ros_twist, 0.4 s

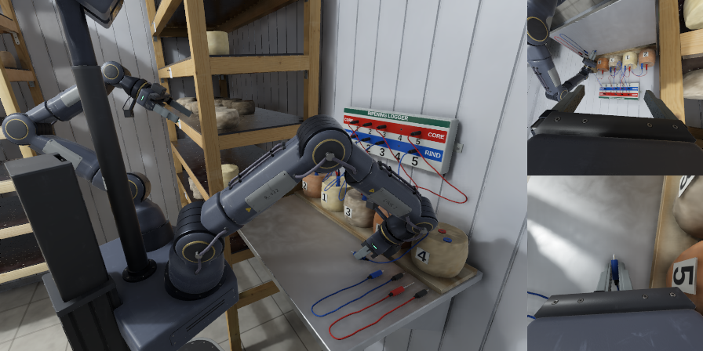R 439 -428 896, 6 58 -81, 100 -9 0, 12. L 230 103 1292, 52 -63 -58, 77 64 0, 110. Base. Camera -213 -681 1404, 67 65 -36, 68 -73 -5

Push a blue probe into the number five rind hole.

right_twist: {linear: {x: 0.001, y: -0.001, z: 0.061}, angular: {x: -0.06, y: -0.07, z: 0.05}}
right_gripper: {position: 0.000}
left_twist: {linear: {x: 0.000, y: 0.000, z: 0.000}, angular: {x: 0.00, y: 0.00, z: 0.00}}
left_gripper: {position: 0.110}
cmd_vel: {linear: {x: 0.000, y: 0.000}, angular: {z: 0.000}}
